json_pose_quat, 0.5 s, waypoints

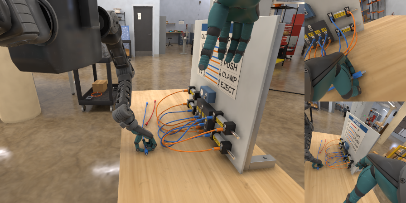R 512 -244 513, -17 7 -98, 39 92 0, 96, tips 15 -12 123, 21 106 124, 4 106 125, -13 107 122. L 274 87 -2, 10 -26 -96, -93 -36 0, 9, tips 17 -30 107, 18 -64 107, 6 -43 74, -10 -40 66. Base. Camera 478 -629 575, -22 90 -38, 97 24 0
{"right": {"position": [0.512, -0.244, 0.513], "rotation": [0.089, -0.198, -0.976, -0.017], "gripper": 0.096, "thumb": [0.015, -0.012, 0.123], "index": [0.021, 0.106, 0.124], "middle": [0.004, 0.106, 0.125], "ring": [-0.013, 0.107, 0.122]}, "left": {"position": [0.274, 0.087, -0.002], "rotation": [0.078, 0.818, -0.558, 0.116], "gripper": 0.009, "thumb": [0.017, -0.030, 0.107], "index": [0.018, -0.064, 0.107], "middle": [0.006, -0.043, 0.074], "ring": [-0.010, -0.040, 0.066]}, "base": [0.000, 0.000, 0.000]}

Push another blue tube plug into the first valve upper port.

{"right": {"position": [0.512, -0.243, 0.513]}, "left": {"rotation": [0.078, 0.818, -0.558, 0.117], "gripper": 0.002, "thumb": [0.018, -0.035, 0.107], "index": [0.018, -0.058, 0.108]}}
